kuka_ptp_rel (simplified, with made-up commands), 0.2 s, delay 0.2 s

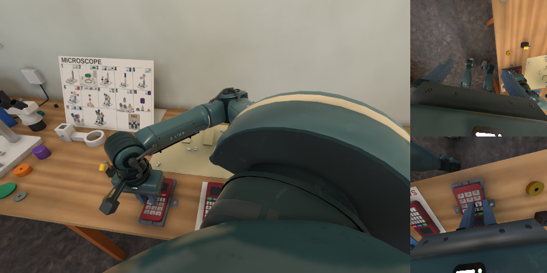R joints 58 51 -74 128 -112 94 -43, 334 -174 826, 0 0 -100, 90 44 0, 19. L joints 121 24 -98 83 -63 98 -122, 471 96 1120, 0 0 -100, 0 -100 0, 110. Torso joints 353. Base. Head -57 43. Camera 75 -69 1286, 40 -61 -68, -84 -55 0

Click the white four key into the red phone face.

R: PTP_REL {A1 -0.08, A2 0.16, A3 0.09, A4 0.23, A5 -0.06, A6 0.01, A7 0.54}
R: GRIP(7.5)
